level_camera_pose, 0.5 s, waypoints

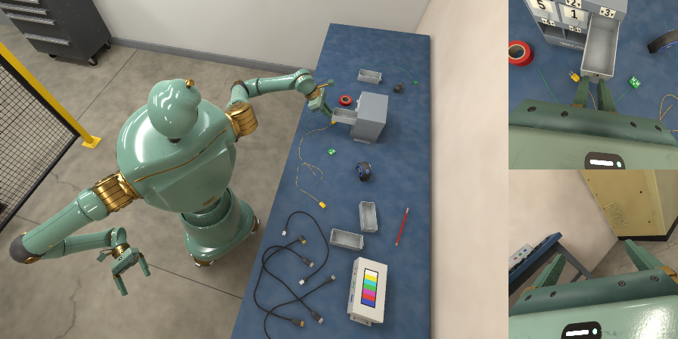R -510 1044 138, 57 7 -82, -78 36 -51, 110. L 288 912 825, 63 75 -22, -32 0 -95, 17. Base. Camera 1832, -5 86 51, 100 6 0
R372761285557507418422536449110 L572728456563575478468500405017 B500500500

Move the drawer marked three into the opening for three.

L584728452563575478468500405000
